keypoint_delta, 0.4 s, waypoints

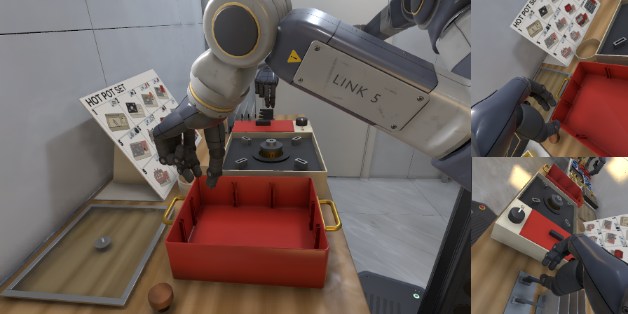R 116 272 1006, -1 100 -1, -25 -1 -97, 13, tips 15 33 124, 24 61 126, 6 61 125, -10 40 66, -21 39 59. L -62 207 372, 0 100 0, 75 0 -66, 24, tips 15 -27 124, 24 -66 125, 7 -66 125, -10 -40 66, -21 -39 60. Base. Camera 399, -2 43 90, 100 5 0

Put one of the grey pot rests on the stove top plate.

R492532508499500506507500495t500500500i500500499m500500500r500500500l500500500 L500500500503500497496500503t500500500i500501500r500500500l500500500 B500500500
